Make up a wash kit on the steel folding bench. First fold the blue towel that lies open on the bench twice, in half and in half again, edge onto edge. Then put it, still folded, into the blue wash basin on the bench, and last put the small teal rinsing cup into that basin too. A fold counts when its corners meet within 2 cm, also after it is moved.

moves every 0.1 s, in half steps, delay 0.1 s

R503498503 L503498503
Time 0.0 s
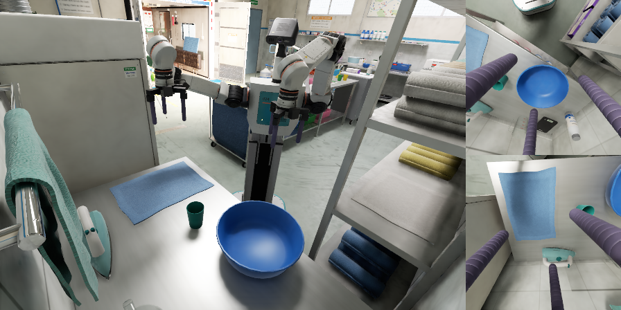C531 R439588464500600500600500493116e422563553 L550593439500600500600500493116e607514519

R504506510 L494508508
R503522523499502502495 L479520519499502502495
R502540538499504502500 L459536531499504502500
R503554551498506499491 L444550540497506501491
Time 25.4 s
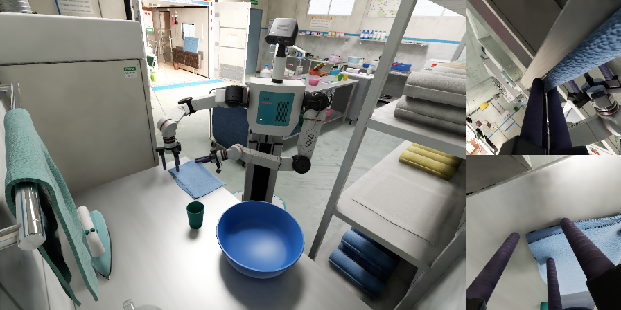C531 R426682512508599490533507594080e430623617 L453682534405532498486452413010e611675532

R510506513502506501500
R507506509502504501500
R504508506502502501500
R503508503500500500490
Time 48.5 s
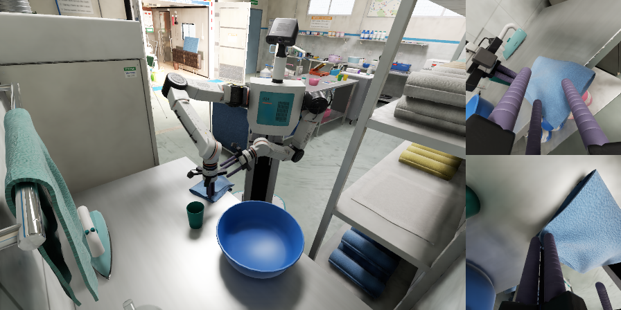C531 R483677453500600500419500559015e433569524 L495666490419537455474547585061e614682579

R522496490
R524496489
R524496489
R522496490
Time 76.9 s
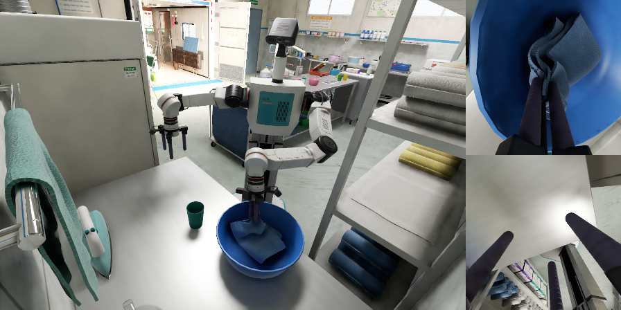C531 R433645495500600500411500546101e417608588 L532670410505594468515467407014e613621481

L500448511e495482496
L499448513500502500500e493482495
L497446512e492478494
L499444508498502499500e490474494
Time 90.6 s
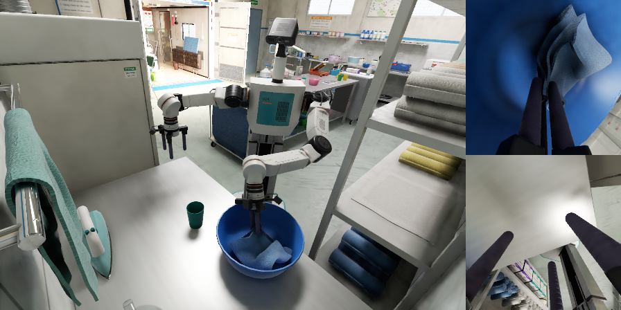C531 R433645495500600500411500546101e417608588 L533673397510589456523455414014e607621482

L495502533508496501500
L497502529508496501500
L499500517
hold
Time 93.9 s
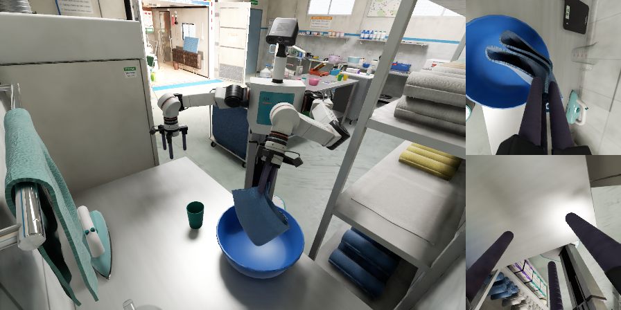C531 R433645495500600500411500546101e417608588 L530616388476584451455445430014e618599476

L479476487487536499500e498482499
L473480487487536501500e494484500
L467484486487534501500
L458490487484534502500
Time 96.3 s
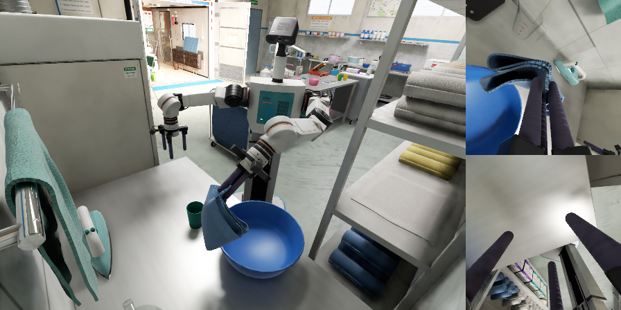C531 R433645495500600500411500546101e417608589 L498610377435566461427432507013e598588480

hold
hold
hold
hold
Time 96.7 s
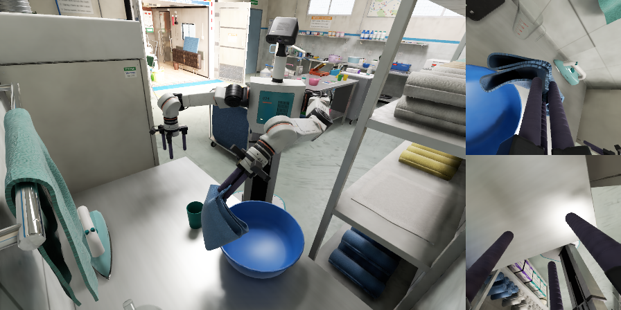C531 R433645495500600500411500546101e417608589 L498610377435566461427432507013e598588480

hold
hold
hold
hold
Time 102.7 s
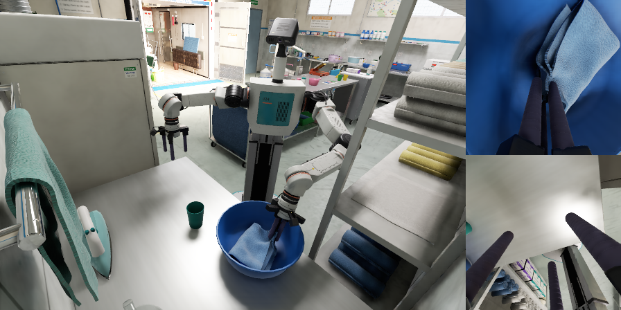C531 R435645490501600496410503543101e416606585 L548675393473592471409466476013e638616479

R546478411478480491500 L504498502
R545478413478480491469
R548478407476480490500e504408454
R552478402474478489491e511422444
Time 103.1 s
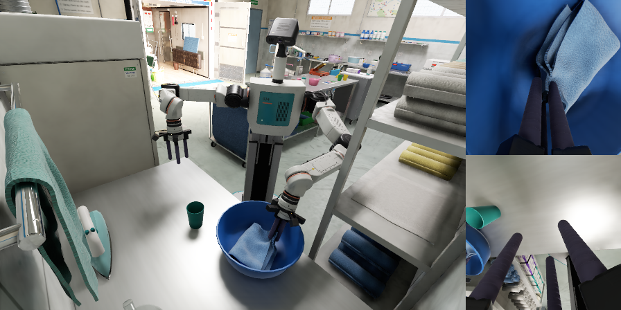C531 R445641471508598484405513527071e414587574 L548675393473592471409466476013e638616479

R553480399474478489500
R551478398474478489491
R552476401474478489500
R552476401474478489492 L501498503
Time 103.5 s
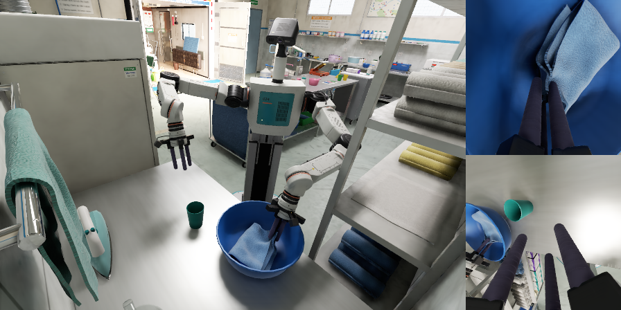C531 R456636446521593469403524506051e417572561 L549675393473592471409466476013e638616479

R552480401476478490500
R555484404476480490493
R561490406478482491500
R566496410480482492495
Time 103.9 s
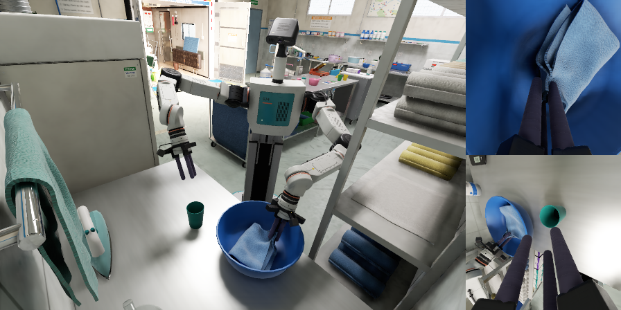C531 R468633424533585459406530486036e423566546 L548675393473592471409466476013e638616479

R572504415483484493500
R576512421485488494497
R580518427487490495500
R582522433489492495496
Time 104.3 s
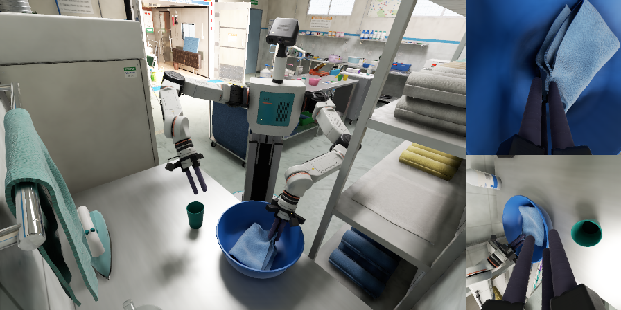C531 R483634405543578454410533472028e431567529 L548675393473592471409466476013e638616479

R584524433489494495500
R584526435490494498497
R584528435490492498500
R586526434491492496497
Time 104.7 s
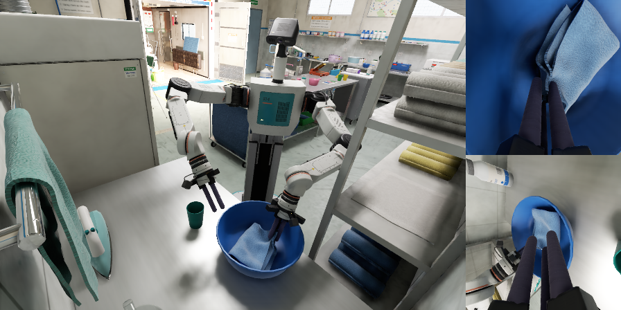C531 R500639390547574451412533464021e441572514 L548675393473592471409466476013e638616479

R584526435491494496500
R584526435491494496497
R584528435491492496500
R582530439491492496497
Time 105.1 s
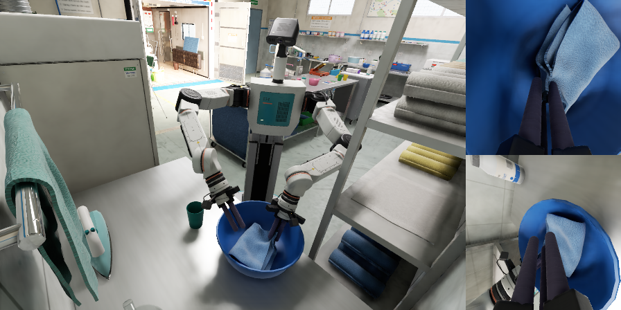C531 R516645377551570450415533458015e456581500 L548675393473592471409466476013e638616479

R576538447491494496500
R566546462492496499500
R551552482
R538554497
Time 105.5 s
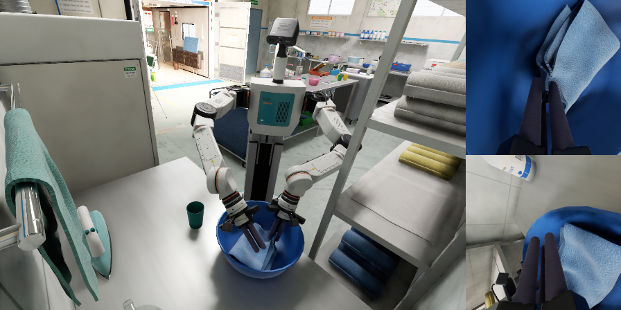C531 R534654363556566450419532451012e474593490 L548675393473592471409465476013e638616479

R528556505
R524552510498500499500
R520544510
R516534509
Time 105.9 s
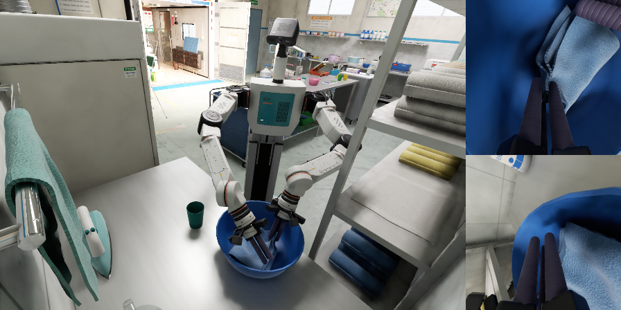C531 R541666363557565449419532451012e480600488 L548675393473592471409465476013e638616479

R508518506
hold
hold
R501496507
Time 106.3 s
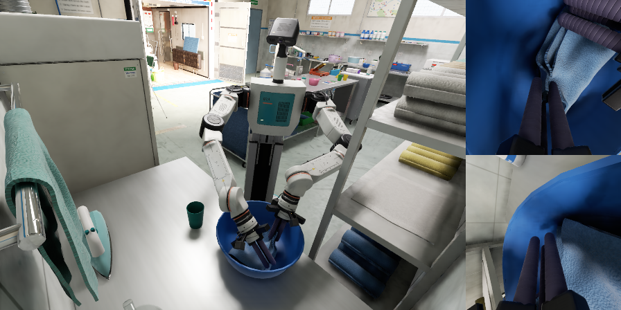C531 R543671363557565449419532451012e482604488 L549675393473592471409465476013e638616479

hold
R500498504501502498500
R502502505504506495500
R504506506508510492500
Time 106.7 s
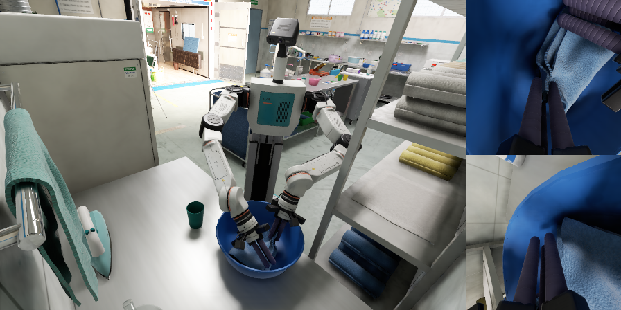C531 R543671363557564449419533452012e481603488 L548675393473592471409465476013e638616479

R503508508510510491500
R503508508510512491500
R503508508510512491500
R503508508510510491500
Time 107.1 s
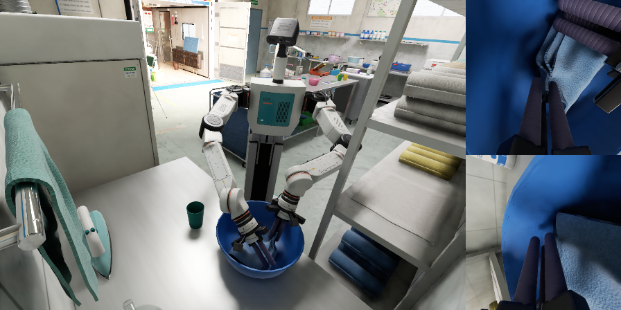C531 R544674364557564449418542462012e481604488 L548675393473592471409465476013e638616479

R502506505507508494500
R502504505
R502504505
R500504504
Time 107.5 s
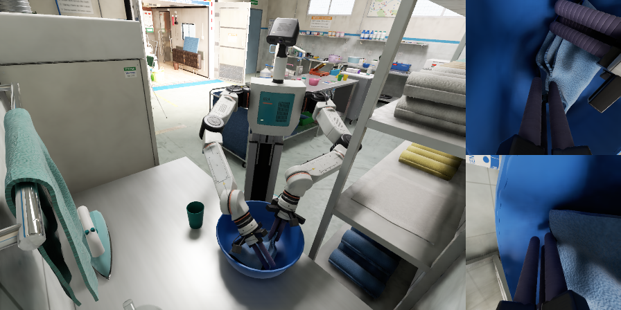C531 R544676365557565449418546467012e482605488 L548675393473592471409465476013e638616479

R501502503
R503502503
R502504505
hold
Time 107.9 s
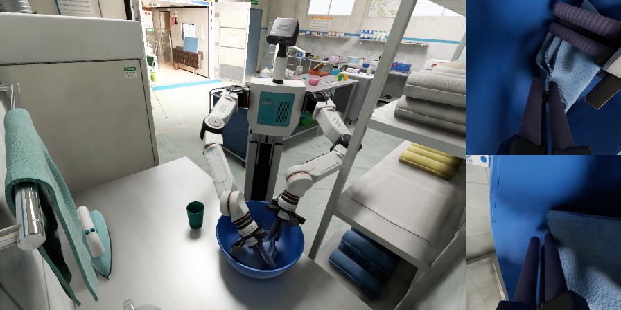C531 R544677364557565449418546467012e482606488 L548675393473592471409465476013e638616479

R500502504
R500502504
R500504504
R500502504
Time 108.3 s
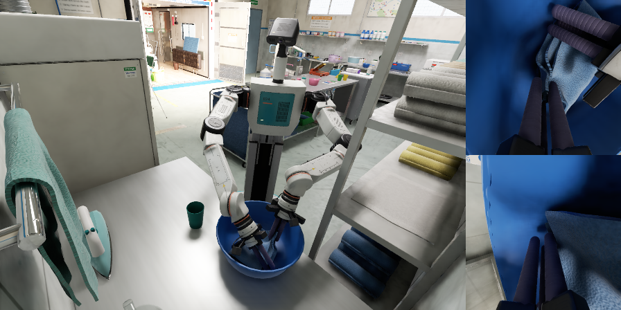C531 R544678364557565449418546467012e483607488 L548675393473592471409465476013e638616479

R502502505
R500502504
R501502503
hold
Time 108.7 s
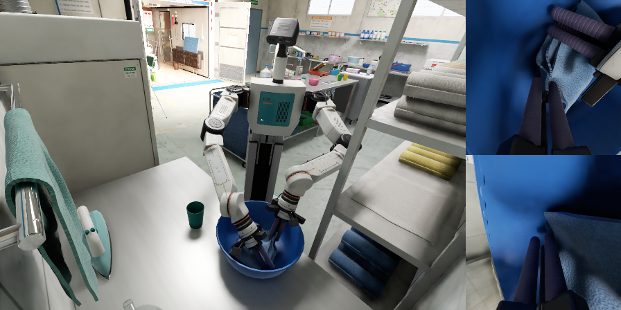C531 R544679365557565449418546467012e483608489 L548675393473592471409465476013e638616479

hold
hold
L506500507499504497500
L508500512499508497500
L509500515499508497500
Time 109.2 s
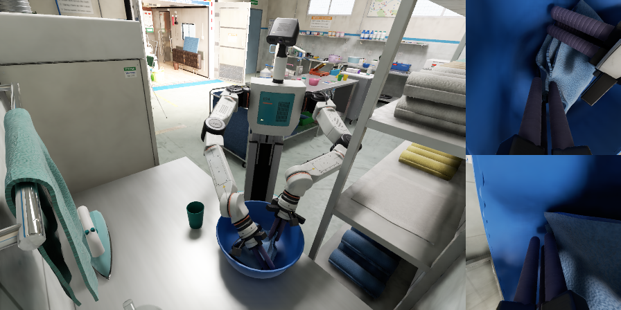C531 R544679364557565449418546467012e483608488 L549675393473592471409466477013e639616479

L508500516498508495500
L509502515498510495500
L509500515498510495500
L508500516500510496500
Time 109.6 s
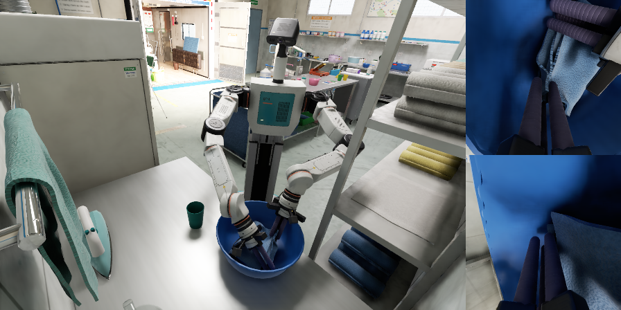C531 R544679364557565449418546467012e483608488 L550675396473592471407468484014e642616480

L508500516500510496500
hold
hold
hold
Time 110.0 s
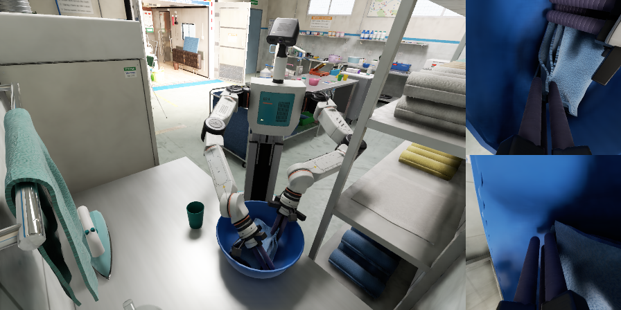C531 R544679364557565449418546467012e483608488 L552676398473592471405469490014e644616480

L506496507501500498522
L511490511499500497527
L512480512498500495500e503496499
Re514502497 L511468511499502493511e498494499
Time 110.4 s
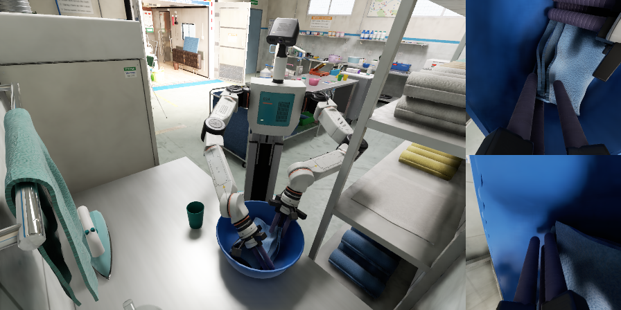C531 R544679364557565449418546467012e483608488 L553675399475592471405471490040e646616480

L507462509499500493500
L505458509499500493503
L501454509498500495500
L499450508498500495503
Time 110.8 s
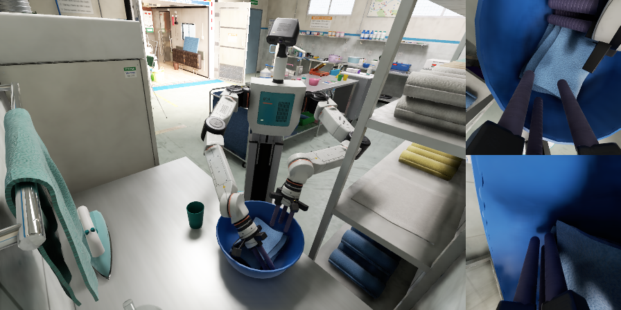C531 R544679364557565449418546467012e484607488 L555667401479593470404475491047e647612480

L496452509499500493500e483480493
L495458507498500495500
L496476505499500497500
hold
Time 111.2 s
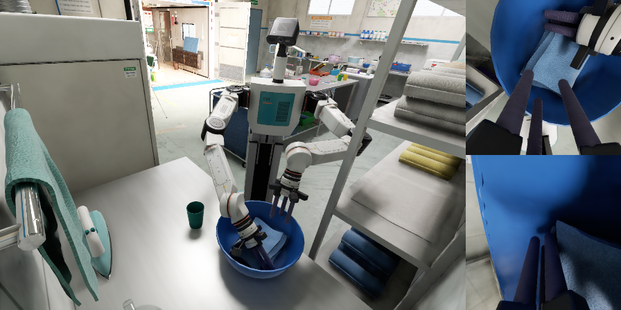C531 R544679364557565449418546467012e484607488 L554658402482593468403479491050e646607478

hold
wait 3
L500498500
L498498499
hold
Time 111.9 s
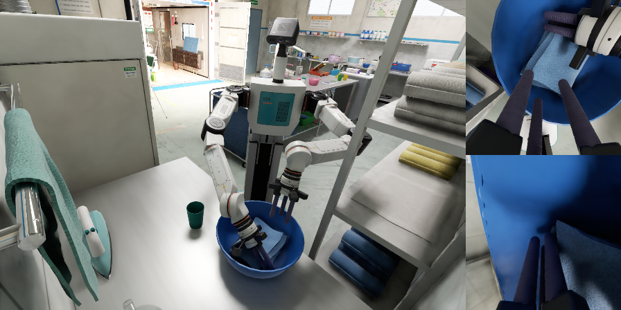C531 R544679364557565449418546467012e484607488 L554657402483593468403479491050e645606478

hold
hold
R502480505
R502462505
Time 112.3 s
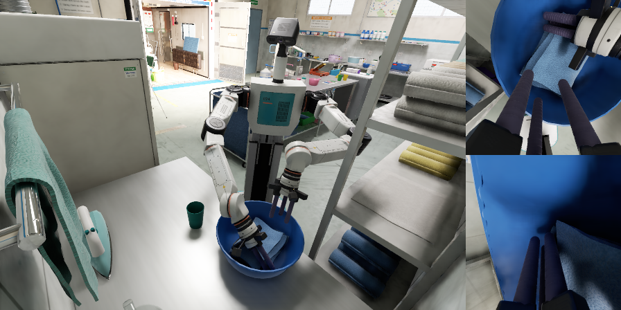C531 R544679364557565449418546467012e484607488 L553657402483593468403479491050e645606478

R497452507503504499500 L502498501500502500500
R493454517507508499503 L502498501500502500504
R482466532513516499500 L501498498500504500500
R474478546520524498500 L502496496500508500506
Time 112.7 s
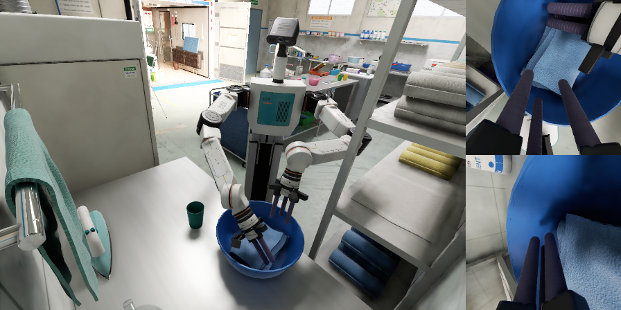C531 R543670366555566449416548473012e478600489 L553657401482593469403479492052e645606478

R468484550525528497500 L502496496501508498500
R468486550525526497500e485432509 L502498496501506498503
R469486548524526499500 L502498496500508500500
R469486548524526499503 L504498495498508499504
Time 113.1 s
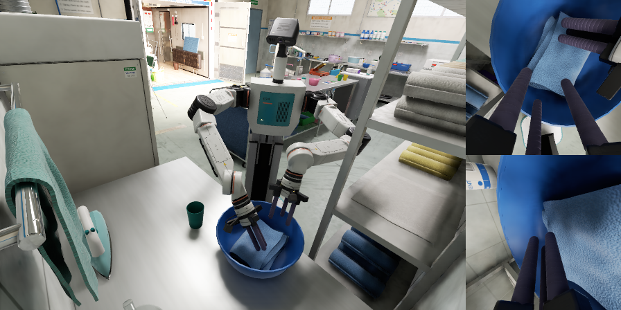C531 R536667377546574450415552499015e470584492 L553657400482594470402480498059e644606478

R472486547524526499500 L504498495498508499500
R474488547524528499500 L500500494500508500505
R478490547525528497500 L498502488500510500500
R484492548525526497504 L496504483501510498506
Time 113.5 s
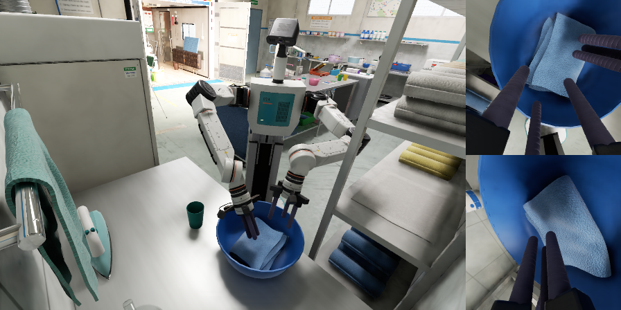C531 R529665386537582455418551526018e469569495 L554658398480594471402480504068e644606478

R491496548524526499500 L495506476501512498500
R496498546524526499500 L492506473500514500508e460510496
R500502546524526499500 L492510468498516499500
R505502545524526499504 L488512467499516497508
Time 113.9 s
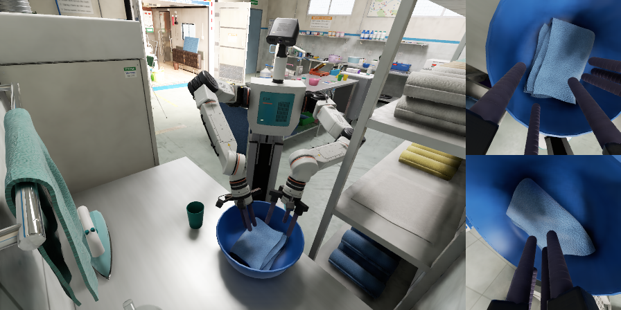C531 R527665396530588464427545551022e471559497 L552659392478594474403481514083e638607477

R506504548524528499500 L489512465499516497500
R505504545524528499500 L489512463498516499508
R507506544522524499500 L489512463498516499500
R506508542520522498500 L489512465498514499500
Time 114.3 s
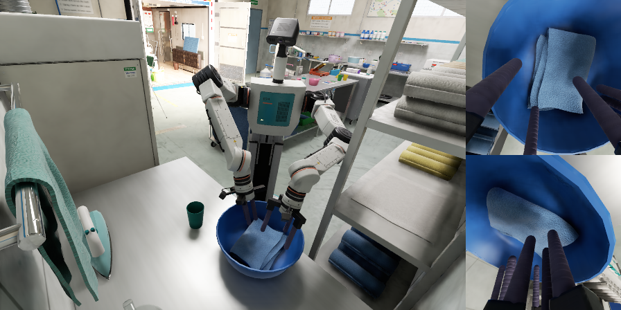C531 R528666406524594475440535572026e476553498 L549663384476594477405483526099e627606476

R505510530516516498500 L492522477498510499500
R504516517509510499500 L497532492
R503516508 L503526499500502500500
L501510503
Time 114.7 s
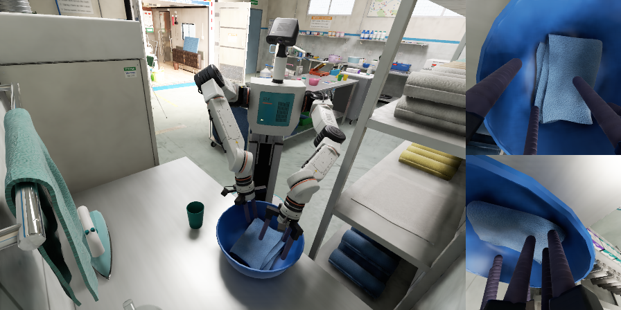C531 R528669411523595481449528581026e478552497 L547669379476595479407483533099e615605477

hold
hold
hold
hold
hold
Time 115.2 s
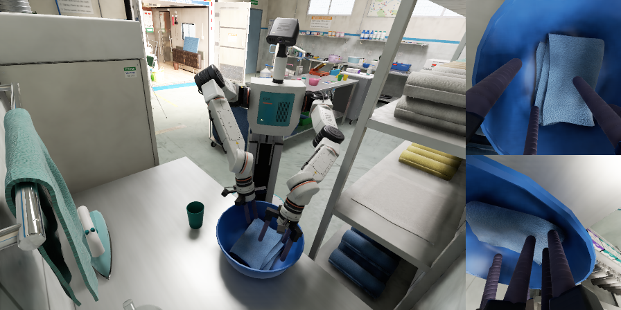C531 R528670411523595481449528581026e479552497 L547670379475595479407483533099e614606477

R499498502 L506496507
R499498502
hold
hold
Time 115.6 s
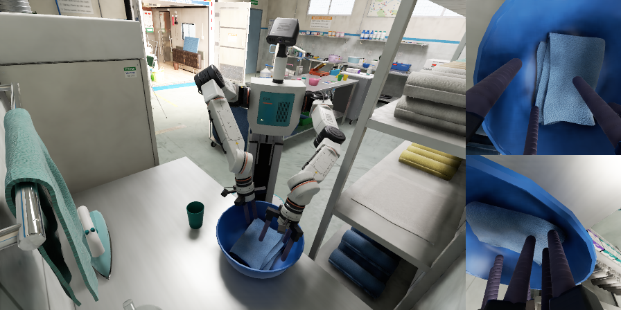C531 R528670411523595481449528581026e478553497 L548669379475595479407483533099e615606477

R499512497 L500508506
R498524495502500501500e513528484 L497518507498500499500e484514506
R499528497 L497524507e482518506
R502524501 L499520508
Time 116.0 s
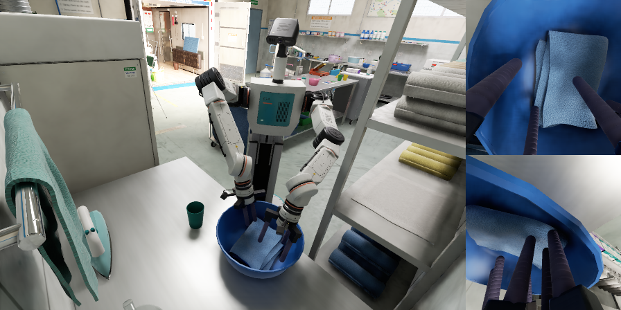C531 R528673410523596482449528581026e479555496 L547672379476595479407484533099e615607477

R502520501 L501516507
R502516501 L502512505
R504512500 L502508505
R505510498 L503506503
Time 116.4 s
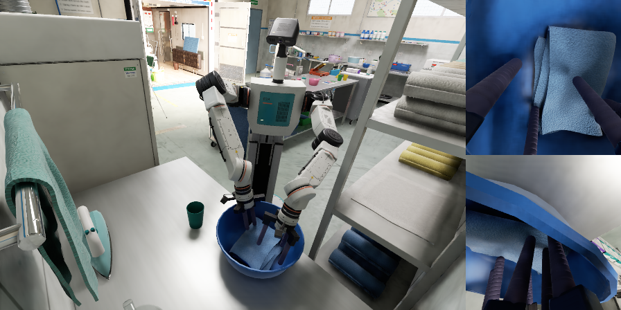C531 R528678410523596482449527581026e480558494 L547676380476595478407484533098e614610478

R505508498 L503506503
R505506498
L503504503499500502503
R502500501 L503504503499500502503
